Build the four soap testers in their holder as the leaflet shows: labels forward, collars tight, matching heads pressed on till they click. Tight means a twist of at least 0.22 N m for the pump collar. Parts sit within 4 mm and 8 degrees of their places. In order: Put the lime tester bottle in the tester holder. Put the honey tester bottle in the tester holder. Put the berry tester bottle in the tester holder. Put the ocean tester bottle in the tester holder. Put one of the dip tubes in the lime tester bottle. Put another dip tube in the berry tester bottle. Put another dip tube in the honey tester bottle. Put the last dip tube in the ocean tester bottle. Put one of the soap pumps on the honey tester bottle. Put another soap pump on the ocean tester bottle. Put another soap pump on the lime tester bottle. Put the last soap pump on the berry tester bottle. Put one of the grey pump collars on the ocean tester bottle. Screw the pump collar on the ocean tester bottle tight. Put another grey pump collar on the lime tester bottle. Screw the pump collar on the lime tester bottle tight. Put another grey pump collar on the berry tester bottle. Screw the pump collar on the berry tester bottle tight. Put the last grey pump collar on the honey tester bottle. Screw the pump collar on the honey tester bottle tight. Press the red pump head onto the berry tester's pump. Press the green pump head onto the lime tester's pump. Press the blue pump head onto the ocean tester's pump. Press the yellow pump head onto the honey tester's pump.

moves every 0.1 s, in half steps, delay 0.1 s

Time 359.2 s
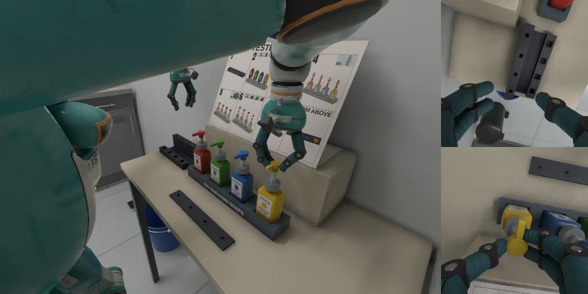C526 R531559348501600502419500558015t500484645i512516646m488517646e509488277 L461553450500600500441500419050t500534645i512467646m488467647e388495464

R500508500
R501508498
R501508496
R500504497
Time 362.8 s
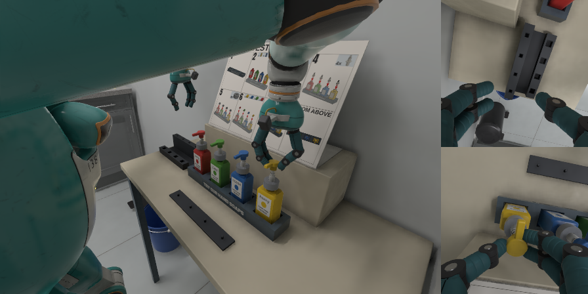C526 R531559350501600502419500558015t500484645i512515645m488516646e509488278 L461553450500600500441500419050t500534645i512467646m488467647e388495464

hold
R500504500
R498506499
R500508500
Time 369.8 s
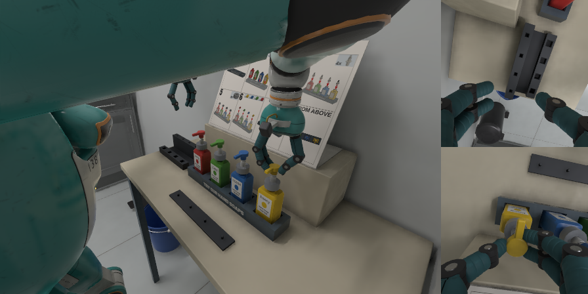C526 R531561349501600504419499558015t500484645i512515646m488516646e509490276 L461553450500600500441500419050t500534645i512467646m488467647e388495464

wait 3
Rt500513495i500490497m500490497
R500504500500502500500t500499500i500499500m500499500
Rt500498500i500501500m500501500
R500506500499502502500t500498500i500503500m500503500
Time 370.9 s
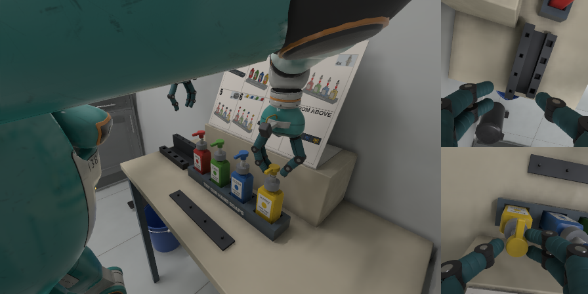C526 R531561348501600503419499559029t500477645i512522646m488523647e509490276 L461553450500600500441500419050t500534645i512467646m488467647e388495464

R473442495
R451436486i500506500
R431436479
R418446476
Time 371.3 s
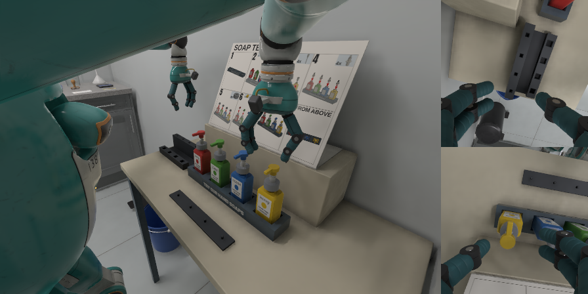C526 R523548346500600500419500558059t500461645i512537646m488537647e507484274 L461553450500600500441500419050t500534645i512467646m488467647e388495464

R416460475
R423476478
R447498485
R471516491
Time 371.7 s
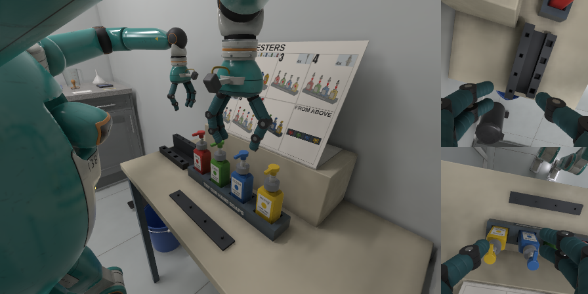C526 R506541341501600500419501558060t500461645i512538646m488538647e504478267 L461553450500600500441500419050t500534645i512467646m488467647e388495464

R488516495
R497506500e499496502
hold
hold
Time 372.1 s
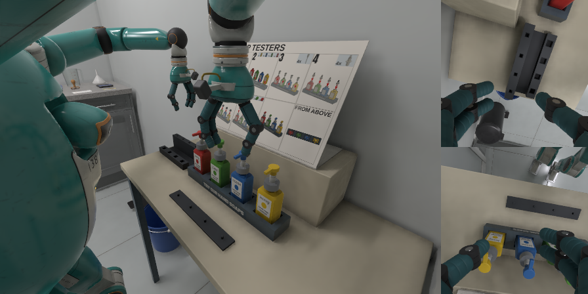C526 R503543340500600500419500559060t500461645i512538646m488538647e504478266 L461553450500600500441500419050t500534645i512467646m488467647e388495464

hold
hold
hold
L500500500
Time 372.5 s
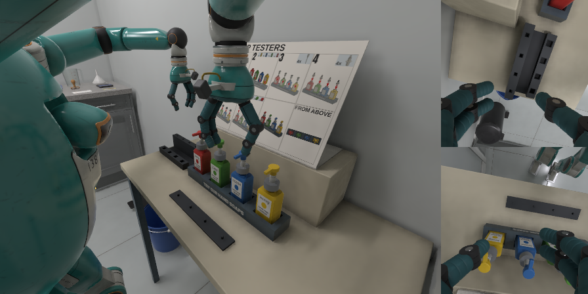C526 R503543341500600500419500558060t500461645i512538646m488538647e504477266 L461553450500600500441500419050t500534645i512467646m488467647e388495464

hold
hold
hold
hold
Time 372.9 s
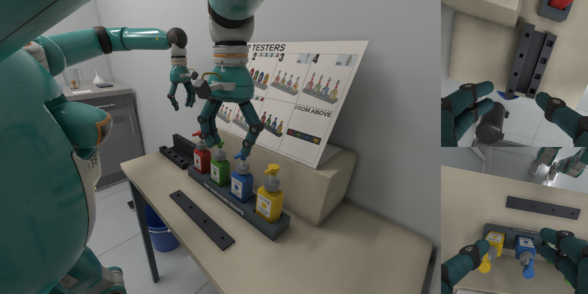C526 R503543341500600500419500558060t500461645i512538646m488538647e504477266 L461553450500600500441500419050t500534645i512467646m488467647e388495464

done
